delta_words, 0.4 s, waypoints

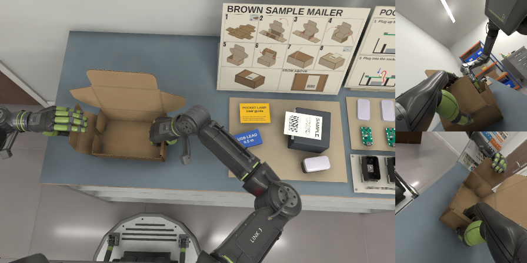R -103 978 278, 5 100 1, -100 5 7, 4, tips 16 42 121, 22 60 125, 4 61 124, -12 61 121, -28 80 109. L -359 905 293, 83 55 -5, -55 83 4, 82, tips 14 1 124, 21 -95 126, 4 -96 125, -12 -96 122, -28 -97 106. Base. Camera 1014, 0 95 31, 100 0 0

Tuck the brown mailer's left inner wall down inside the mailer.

R right 2 down 11 near 1 tipright 1 close 3t503524487i498481493m500492496r500498499l500500500 L right 16 up 11 tipright 2 close 3t501498500i500500500m500500500r500500500l500500500 B500500500
